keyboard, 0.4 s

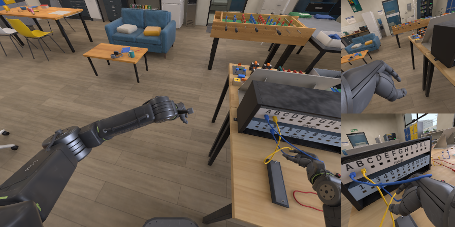R 493 529 250, -34 61 71, 90 0 43, 17, tips 13 19 105, 12 60 105, 5 36 62, -8 34 56, -18 32 50. L 67 454 376, 44 90 -3, -6 0 -100, 11, tips 13 -23 104, 13 -56 105, 5 -37 62, -9 -34 55, -18 -33 49. Base. Head 0 48. Camera 652, 0 75 67, 100 0 0

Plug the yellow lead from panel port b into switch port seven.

R> a6 r3 s23 i1 q11 j1 x1
